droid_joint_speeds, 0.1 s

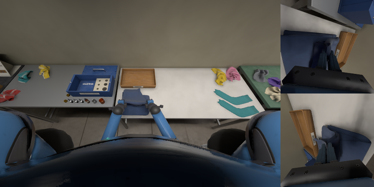R joints -23 -13 101 -8 -46 -75, 476 -72 129, 65 17 -74, -73 -13 -67, 8. L joints -12 -16 103 -11 -45 -73, 476 163 129, 68 0 -73, 73 0 68, 12. Torso joints 841. Base. Head 0 60. Camera 97 0 950, 50 0 -87, 0 -100 0

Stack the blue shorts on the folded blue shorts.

[-0.15, -0.17, -0.14, -0.35, 0.42, 0.38, 0.95, -0.12, -0.18, -0.16, -0.37, 0.47, 0.40, 0.93, 0.000, 0.000, 0.000, 0.00, 0.00, 0.00]
